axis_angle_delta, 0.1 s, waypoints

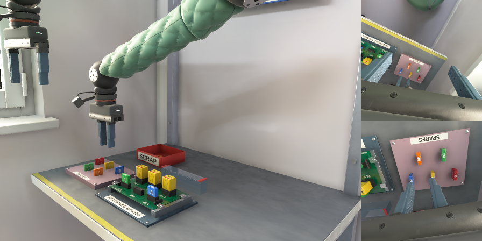R 651 18 111, 0 0 -100, 13 99 0, 30. L 440 59 311, 0 0 -100, 0 100 0, 110. Camera 27 -640 342, 84 52 -18, 53 -85 1

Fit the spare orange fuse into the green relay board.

right position: -4.2 0.9 -3.6; rotation: 0.00 0.00 -1.00 5.3
left position: 0.1 0.0 0.0; rotation: -0.39 -0.92 0.10 0.1
